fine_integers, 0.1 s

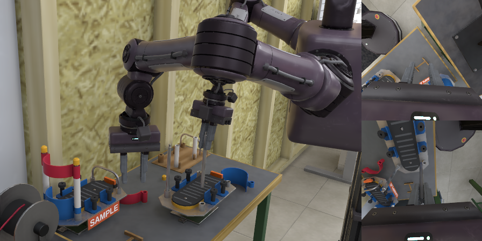R 365 8 262, 8 22 -97, -94 34 0, 9. L 465 299 278, 0 -1 -100, 86 50 0, 32. Base. Camera 114 1161 760, 26 -90 -34, -96 -29 5
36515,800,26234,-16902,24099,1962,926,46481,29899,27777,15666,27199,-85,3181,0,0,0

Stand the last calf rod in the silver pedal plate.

35713,2600,24093,-17618,23564,2145,28,46487,29864,27772,15670,27204,-85,3181,20,4,0
